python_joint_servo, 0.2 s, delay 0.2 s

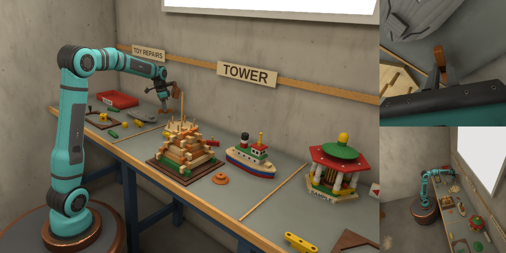R joints -37 8 101 -8 63 46, 633 397 57, 17 -2 -98, 11 99 0, 15. Base. Camera 155 -1129 636, 36 85 -40, 93 -38 4
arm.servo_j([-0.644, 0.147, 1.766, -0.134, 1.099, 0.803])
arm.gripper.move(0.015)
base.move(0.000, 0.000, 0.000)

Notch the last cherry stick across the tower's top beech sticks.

arm.servo_j([-0.628, 0.074, 1.732, -0.112, 1.205, 0.718])
arm.gripper.move(0.000)
